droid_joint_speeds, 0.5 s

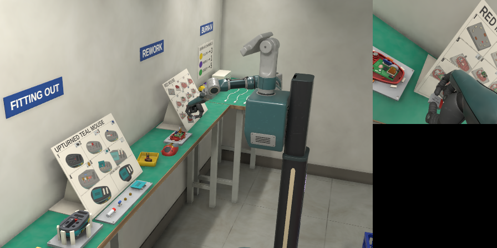R joints 81 87 -86 112 64 -55 40, 500 -396 861, 0 -2 -100, 99 -13 0, 7, tips 18 31 107, 18 61 108, 7 45 63, -10 43 55, -22 42 51. Torso joints 590. Base. Camera -220 1731 1656, 32 -88 -35, -94 -34 1

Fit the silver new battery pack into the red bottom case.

[0.15, -0.46, -0.14, 0.15, -0.23, -0.24, 0.43, 1.00, 0.000, 0.000, 0.000, 0.000, 0.000, 0.000, 0.000, 0.000, 0.000, 0.000, 0.000, 0.000, 0.000, 0.000, 0.000, 0.000, 0.000, 0.000, 0.000]
